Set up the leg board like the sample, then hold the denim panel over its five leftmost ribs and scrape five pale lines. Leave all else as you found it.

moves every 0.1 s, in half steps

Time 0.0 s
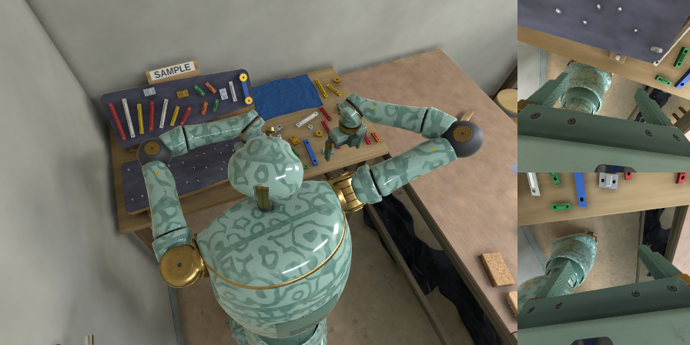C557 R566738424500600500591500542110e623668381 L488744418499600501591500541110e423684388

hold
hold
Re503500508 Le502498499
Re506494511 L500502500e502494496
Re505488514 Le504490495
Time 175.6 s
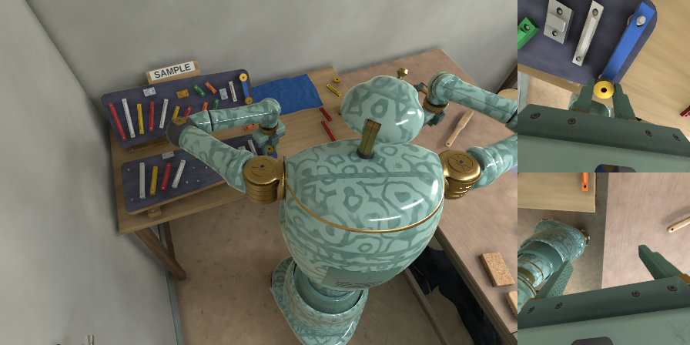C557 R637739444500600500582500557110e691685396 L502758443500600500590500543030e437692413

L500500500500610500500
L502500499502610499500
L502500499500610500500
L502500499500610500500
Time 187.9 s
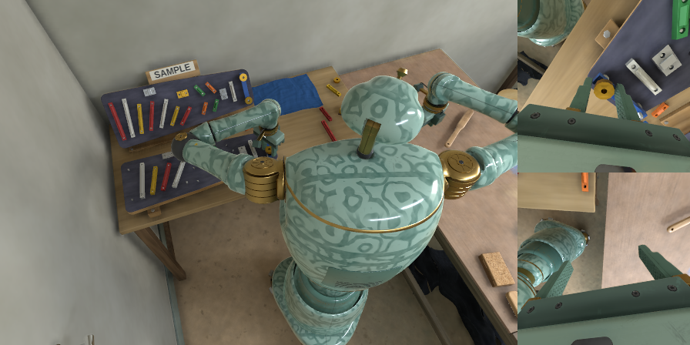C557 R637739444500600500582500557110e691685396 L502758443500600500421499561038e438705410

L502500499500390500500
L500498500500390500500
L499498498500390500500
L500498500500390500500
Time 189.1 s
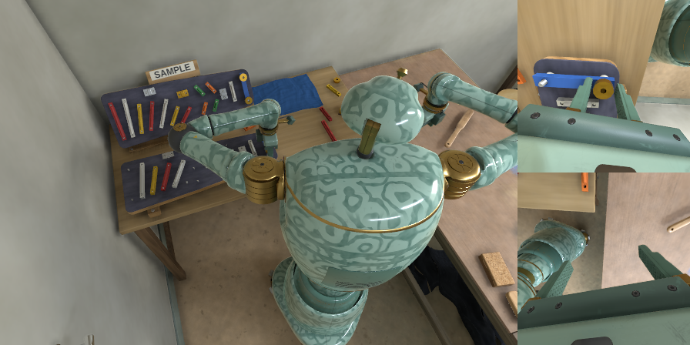C557 R637739444500600500582500557110e691685396 L502758443499600501523501403038e437697412

L500500497499390498500
L500500500500390500500
L500498500500390500500
L500498500500390500500
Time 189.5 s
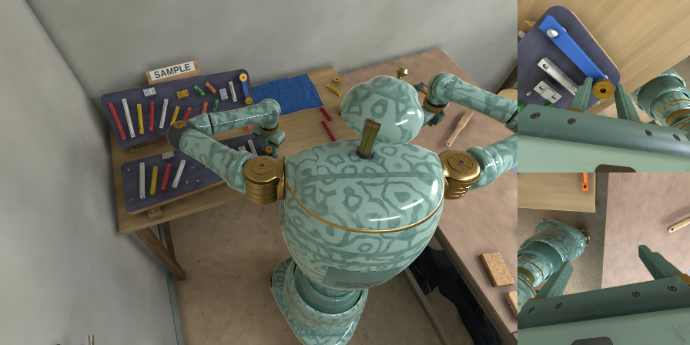C557 R637739444500600500582500557110e691685396 L502758443500600500587500450038e437695413

L500498500500390500500
L500500497500390500500
L500500500500390500500
L500500500499390498500
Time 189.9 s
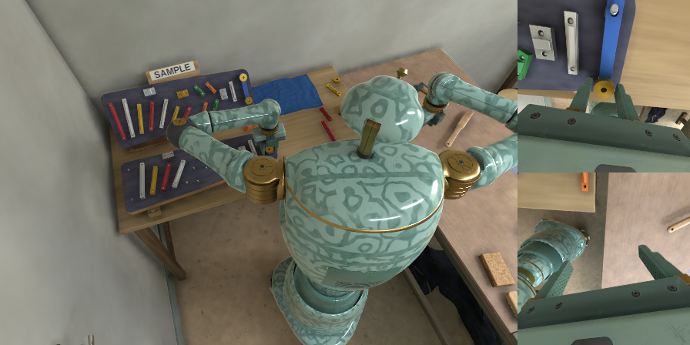C557 R637739444500600500582500557110e691685396 L502758443500600501596500529038e437692413

L500498500500410500500
L499498498500452500500
hold
hold
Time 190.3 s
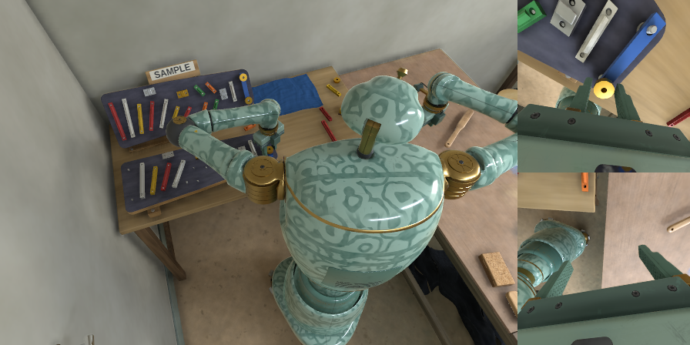C557 R637739444500600500582500557110e691685396 L502758443500600501575500566038e437691414

L500500497500500500462
hold
hold
hold
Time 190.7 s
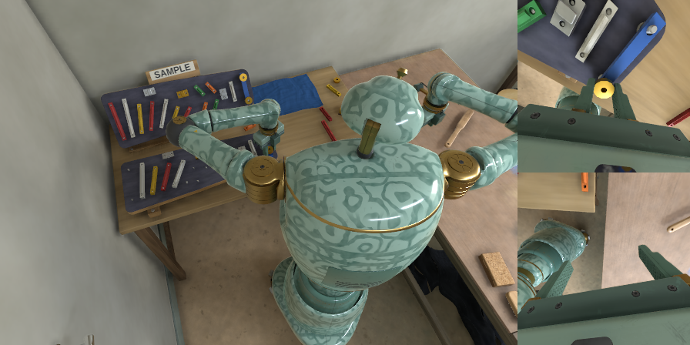C557 R637739444500600500582500557110e692685396 L502758443500600501575500566030e437691414

L499500498500522500500
L499500498500564500500
L500500500500598500500
L500500500500608500500
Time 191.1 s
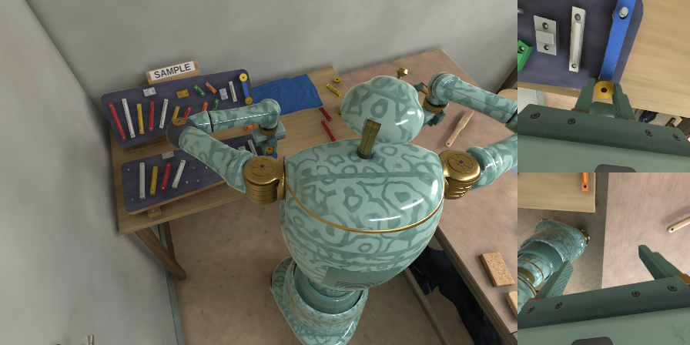C557 R637739444500600500582500557110e692685396 L502758443500600500598500520030e437692413

L502500499500610500500
L502500499500610500500
L502500499500610500500
L502500499500612500500
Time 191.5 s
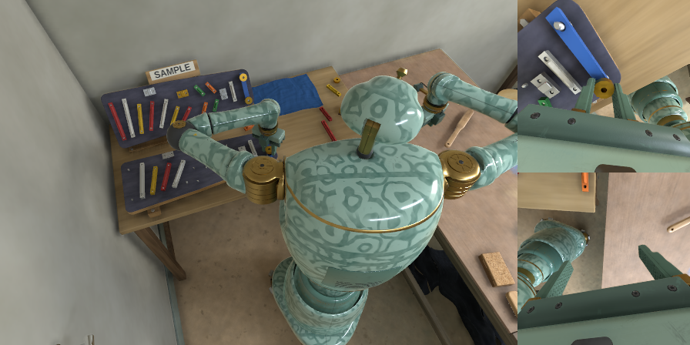C557 R637739444500600500582500557110e691685396 L502758443500600500582500443030e437695413

L502500499500612500500
L502500499500610500500
L503500498500610500500
L503500498502610499500
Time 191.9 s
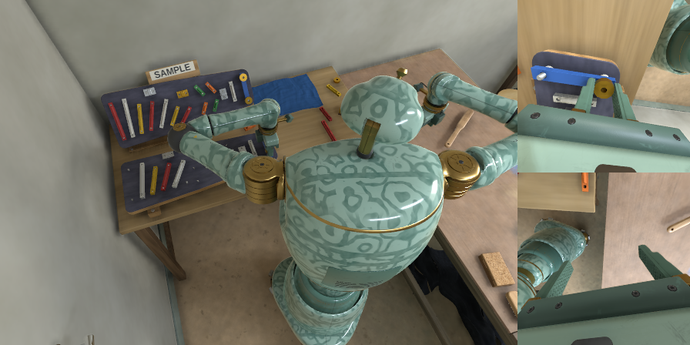C557 R637739444500600500582500557110e691685396 L502758443500600500524500403030e437697412

L503500498502610499500
L503500498500612500500
L503500498500612500500
L503500498502610499500
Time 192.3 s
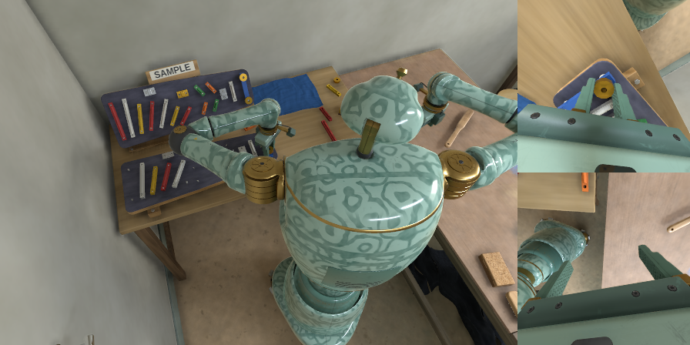C557 R637739444500600500582500557110e692685396 L502758443499600500437500422030e437700412

L502500496502610499500
L502500496502612499500
L502500496500612500500
L502500496500610500500
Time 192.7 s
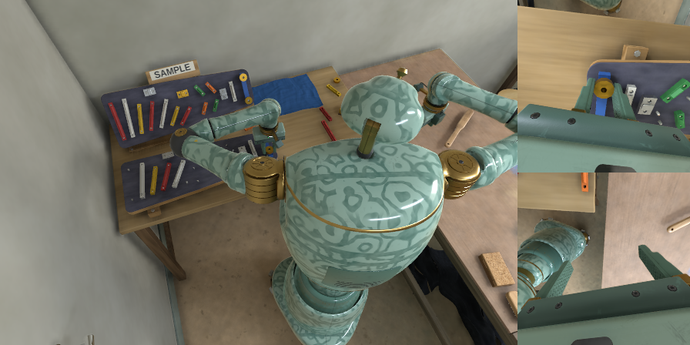C557 R637739444500600500582500557110e692685396 L502758443499600500400499493030e437702411

L502500496499610498500
L501500494499610498500
L501500494499612498500
L501500494499612498500
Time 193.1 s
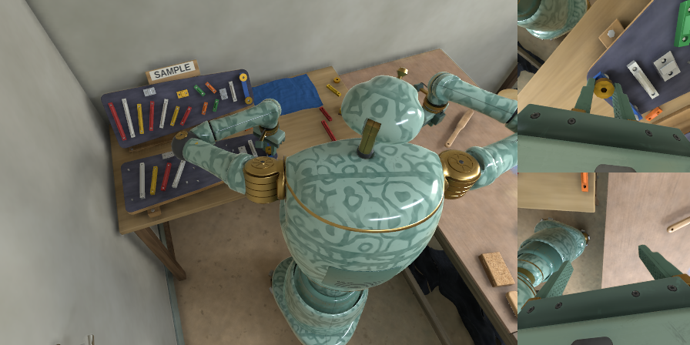C557 R637739444500600500582500557110e692685396 L502758443499600501427499568030e438705411

L499500496499610498500
L499500496499610498500
L499500496499590498500
L499500496499548498500
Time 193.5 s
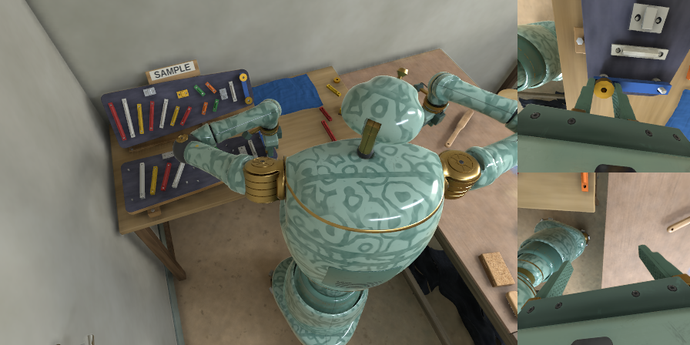C557 R637739444500600500582500557110e692685396 L502758443500600501488499599030e438708410

hold
hold
L499500498500500500500
hold
hold
hold
L499500498500500500500
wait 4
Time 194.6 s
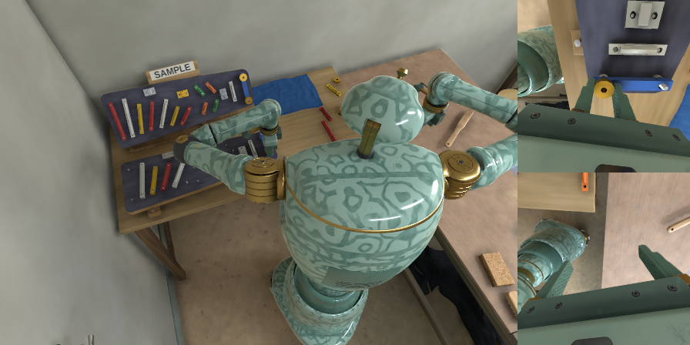C557 R637739444500600500582500557110e691685396 L502758443500600501491499600030e438708410

L500500500500500500510
L500500500500500500509
hold
hold
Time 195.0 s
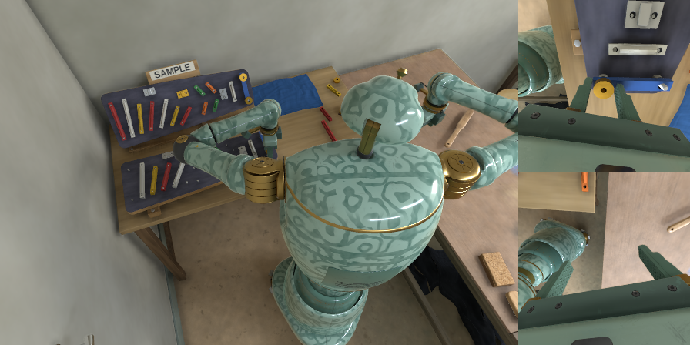C557 R637739444500600500582500557110e691685396 L502759443500600501491499600039e438708410

L500498497500474500500
L499498496500430500500
L499498498500400500500
L499500498500390500500
